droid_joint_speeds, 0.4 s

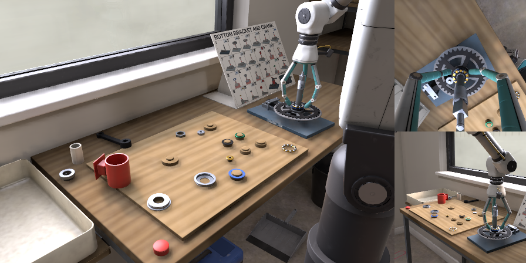R joints 59 111 -108 86 -71 44 57, 156 -700 78, 0 0 -100, 3 100 0, 52, tips 0 -32 200, 28 16 200, -28 17 200. Torso joints 501. Base. Camera 76 456 532, 33 -82 -46, -93 -37 0

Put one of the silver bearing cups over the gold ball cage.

[-0.01, 0.27, 0.39, 0.19, -0.10, 0.38, 0.06, 0.70, 0.000, 0.000, 0.000, 0.000, 0.000, 0.000, 0.000, 0.000, 0.000, 0.001, 0.000, 0.000, 0.000]
